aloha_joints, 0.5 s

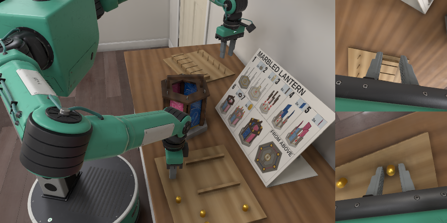R joints 100 47 -125 113 -94 63 -130, 512 -244 23, -1 -1 -100, -25 97 0, 29. L joints 109 42 -113 88 -75 81 -7, 652 274 195, -1 0 -100, -75 -66 1, 33. Torso joints 608. Base. Camera 599 -825 740, -14 77 -63, 98 18 1
[1.897, 0.734, -1.967, 1.538, -1.317, 1.420, -0.120, 0.30, 1.752, 0.814, -2.180, 1.966, -1.633, 1.093, -2.269, 0.26, 0.608, 0.000, 0.000, 0.000]

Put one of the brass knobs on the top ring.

[1.897, 0.734, -1.967, 1.538, -1.317, 1.421, -0.121, 0.30, 1.752, 0.814, -2.180, 1.965, -1.632, 1.093, -2.276, 0.00, 0.608, 0.000, 0.000, 0.000]
